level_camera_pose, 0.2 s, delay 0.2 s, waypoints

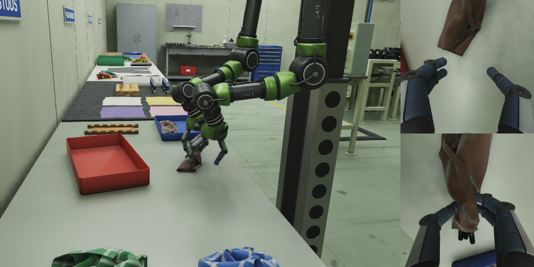R -11 465 1316, -12 99 -5, -99 -12 -4, 15, tips 0 -17 146, 12 16 147, -12 16 147. L 32 436 1154, -24 96 16, 96 21 21, 74, tips 0 46 146, 12 -45 147, -12 -45 147. Base. Camera 1316, 1 29 96, 100 -4 0
R497616579488599495401488496015t500500500i500500500m500500500 L508609538476596516596521521074t500500500i500500500m500500500 B500500500

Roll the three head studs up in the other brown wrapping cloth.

R497616579488599495401488495013t500501500i500499499m500498499 L508609539476596516596521521075
